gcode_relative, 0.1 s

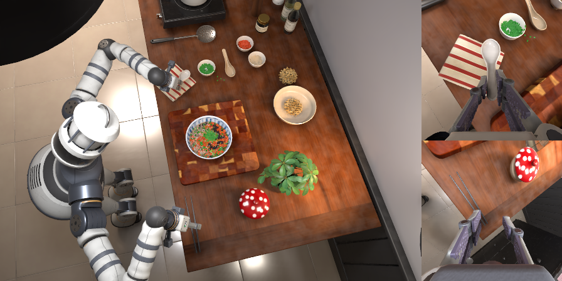R 404 -301 186, 41 -9 -91, 79 -46 40, 44. L 461 337 102, 33 30 -89, 81 -57 11, 16. Camera 423 -422 1382, 10 33 -94, 98 -22 2

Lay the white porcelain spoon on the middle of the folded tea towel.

T2 G91 G1 X-6.3 Y7.5 Z-8.8 A3.4 B-0.9 C0.5 S0.1
